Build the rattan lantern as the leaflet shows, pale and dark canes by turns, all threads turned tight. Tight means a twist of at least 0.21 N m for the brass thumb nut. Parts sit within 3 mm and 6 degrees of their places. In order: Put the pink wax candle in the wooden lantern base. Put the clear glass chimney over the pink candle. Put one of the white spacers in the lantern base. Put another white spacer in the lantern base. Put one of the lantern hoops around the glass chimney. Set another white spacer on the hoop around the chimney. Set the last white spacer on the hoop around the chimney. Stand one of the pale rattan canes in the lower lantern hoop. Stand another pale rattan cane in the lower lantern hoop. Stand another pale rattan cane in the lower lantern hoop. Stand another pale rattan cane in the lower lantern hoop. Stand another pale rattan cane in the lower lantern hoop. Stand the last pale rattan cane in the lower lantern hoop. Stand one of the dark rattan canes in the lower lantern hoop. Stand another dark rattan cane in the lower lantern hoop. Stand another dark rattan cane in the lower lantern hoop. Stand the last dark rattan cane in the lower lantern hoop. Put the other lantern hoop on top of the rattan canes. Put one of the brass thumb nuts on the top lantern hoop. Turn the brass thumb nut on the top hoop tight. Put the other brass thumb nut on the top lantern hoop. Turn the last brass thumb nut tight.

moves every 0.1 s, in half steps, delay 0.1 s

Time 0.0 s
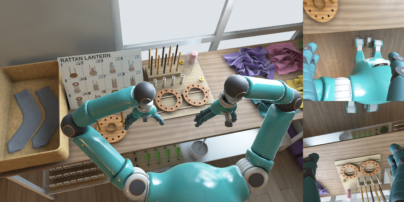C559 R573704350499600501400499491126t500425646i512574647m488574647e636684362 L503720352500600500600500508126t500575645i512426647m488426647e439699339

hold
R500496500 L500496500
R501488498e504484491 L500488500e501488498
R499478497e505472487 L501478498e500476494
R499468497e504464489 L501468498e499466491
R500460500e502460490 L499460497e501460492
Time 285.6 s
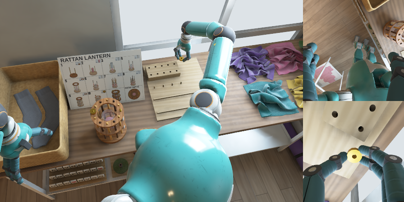C559 R558768489500600501430499571019t500481645i512517647m488518646e586673431 L423668302500600500540500592126t500575645i512426647m488426647e420646235

R443464424500478500500
R441466422498478500500
R439468420498478500500
R439468422498478500500
R441468422498478500500
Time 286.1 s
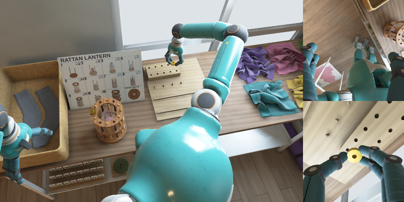C559 R542758468500600501417499555019t500481645i512517647m488518646e594666426 L423668302500600500540500592126t500575645i512426647m488426647e420646235

R441468422500476500500
R441468422500476500500e484488502
R441468422498478502500e475486506
R441468420498478500500
R441470420498478500500
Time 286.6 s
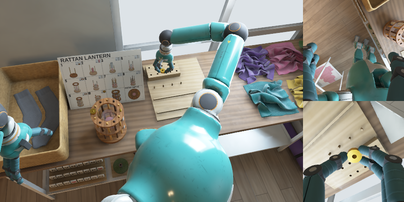C559 R525749447500600501407499536019t500482645i512517647m488518646e592663426 L423668302500600500540500592126t500575645i512426647m488426647e420646235

R439468422498478500500
R439466422498478500500
R441468422500478500500
R441468422500476502500e439476508
R441468420498476500500
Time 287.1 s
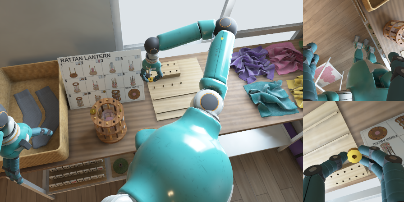C559 R509740425500600501401500515019t500482645i512517647m488518646e579660429 L423668302500600500540500592126t500575645i512426647m488426647e420646235

R441468422498478500500
R441468422500478500500
R441468422500478500500
R441468422498478500500e419472488
R441468422498478502500e418470480
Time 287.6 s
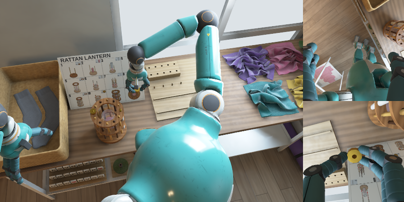C559 R492731403500600501400500493019t500482645i512517647m488518646e558654430 L423668302500600500540500592126t500575645i512426647m488426647e420646235

R441468422500476502500
R443470426500478500500
R457486444500484500500
R473502463500490500500
R486506481498494502500
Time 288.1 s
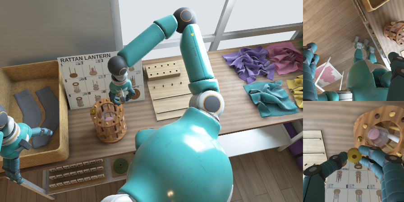C559 R477724383500600501404500473019t500482645i512517647m488518646e537648424 L423668302500600500540500592126t500575645i512426647m488426647e420646235

R493504493
hold
R500500500500500500500
hold
hold
R500514496
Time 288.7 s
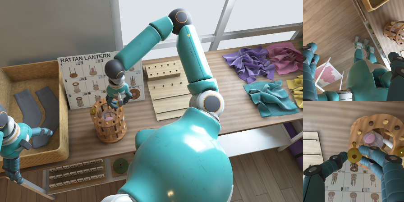C559 R475725381499600501404499471019t500482645i512517647m488518646e533648423 L423668302500600500540500592126t500575645i512426647m488426647e420646235

R501528494
R500532496
R500526498e492506499
R500520500e496502500
R500518500m500492497
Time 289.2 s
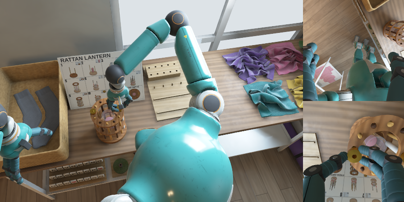C559 R475731380499600501404499471019t500482645i512517647m488518646e531650423 L423668302500600500540500592126t500575645i512426647m488426647e420646235

R502520500
R500516500500502500500
R500508500500516500500
R500502500500534500500
R500502500500564500500
